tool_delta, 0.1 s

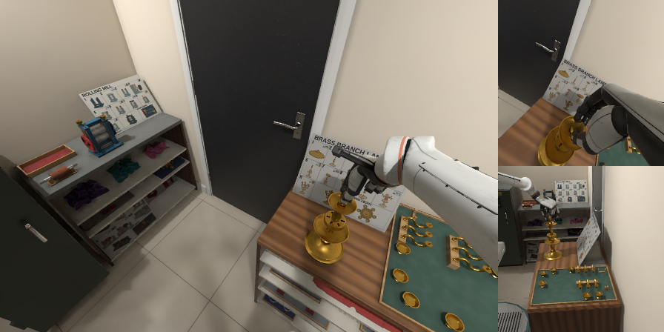R 298 501 433, -15 99 6, 52 3 85, 20, tips 21 46 176, 33 88 178, 9 88 179, -15 61 79, -31 59 72. Base. Camera 1591, 0 67 75, 100 0 0

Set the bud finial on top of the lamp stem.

R501500500496500521485t501513496i499494499m500492497r500500500l501500500 B500500500
